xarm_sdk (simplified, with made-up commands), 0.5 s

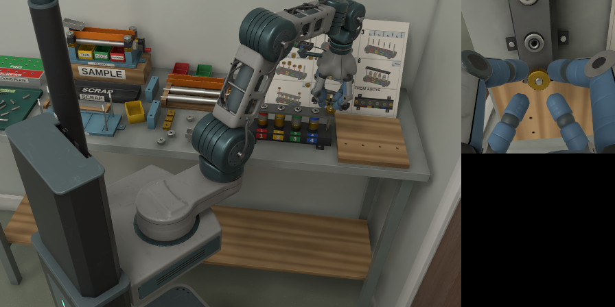R 636 5 145, 0 0 -100, 99 -14 0, 35, tips 0 -27 157, 27 0 157, 0 27 157, -27 0 157. Base. Camera -379 -703 963, 51 56 -65, 76 -65 3
arm.set_servo_cartesian([636.0, 4.8, 144.7, 179.8, -0.1, 82.0])
arm.set_gripper_position(184)
arm.move_thumb(0.0, -27.0, 157.4)
arm.move_index(26.6, 0.0, 157.0)
arm.move_middle(0.0, 26.8, 157.0)
arm.move_ring(-27.3, 0.0, 157.4)
base.move(0.0, 0.0, 0.0)

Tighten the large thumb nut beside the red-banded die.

arm.set_servo_cartesian([587.1, 58.1, 169.3, 179.9, 0.0, 145.6])
arm.set_gripper_position(185)
arm.move_thumb(0.0, -27.0, 157.5)
arm.move_index(27.3, 0.0, 157.0)
arm.move_middle(0.0, 27.0, 157.0)
arm.move_ring(-26.6, 0.0, 157.3)
